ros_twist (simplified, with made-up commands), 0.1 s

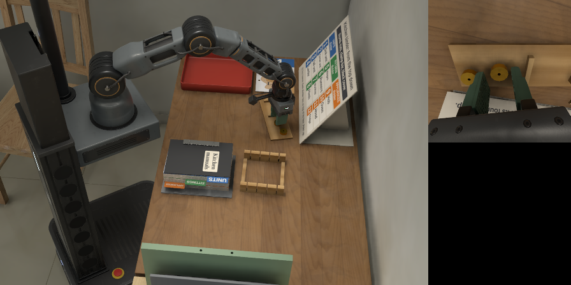R 594 -200 46, -1 1 -100, 17 99 1, 34. Base. Camera -314 -1380 1464, 33 60 -73, 88 -48 0

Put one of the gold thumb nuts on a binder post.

twist: {linear: {x: -0.005, y: -0.003, z: -0.057}, angular: {x: 0.00, y: 0.00, z: 0.00}}
gripper: {position: 0.034}
cmd_vel: {linear: {x: 0.000, y: 0.000}, angular: {z: 0.00}}
